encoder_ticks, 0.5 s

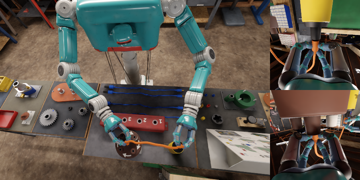R joints 54 15 -47 70 19 -18 -11, 657 51 1042, 74 65 -17, -34 58 74, 16, tips 0 -16 122, 17 0 123, 0 13 121, -9 0 122. L joints 28 41 -24 89 29 -15 -25, 659 285 1029, 93 -35 -12, 16 68 -71, 16, tips 0 17 122, 15 0 121, 0 -12 123, -12 0 123. Torso joints 512. Base. Camera 708 143 1628, -45 -9 -89, -5 100 -8
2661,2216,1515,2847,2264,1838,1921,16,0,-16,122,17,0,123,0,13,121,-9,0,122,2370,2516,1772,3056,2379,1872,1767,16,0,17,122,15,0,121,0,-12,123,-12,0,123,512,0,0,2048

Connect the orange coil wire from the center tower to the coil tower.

2663,2217,1514,2843,2267,1842,1921,1,0,3,110,-15,0,101,0,-11,104,18,0,101,2365,2505,1767,3032,2385,1909,1761,1,0,-2,110,-12,0,103,0,18,100,18,0,100,512,0,0,2048
